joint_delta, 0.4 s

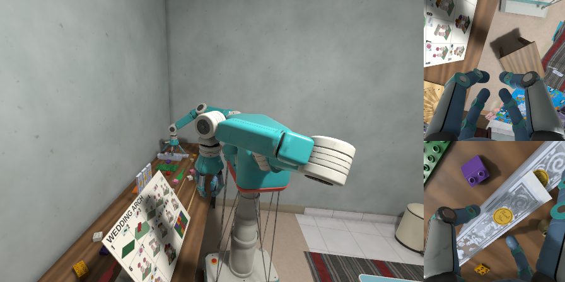R joints 74 74 -113 60 -57 54 -87, 462 -606 59, 1 0 -100, -25 -97 0, 54, tips 0 -34 123, 96 0 109, 0 34 123, -93 0 111. L joints 66 112 -42 128 -60 95 -89, 285 411 360, 0 0 -100, -62 -78 0, 23, tips 0 18 123, 18 0 123, 0 -18 123, -18 0 123. Torso joints 449. Base. Camera 348 931 710, -12 -93 -33, -99 12 3

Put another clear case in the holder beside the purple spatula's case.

R453363555219559606385499t500500500i500500500m500500500r496500497 L500501500500500500500499t500500500i500500500m500500500r500500500 B500500500
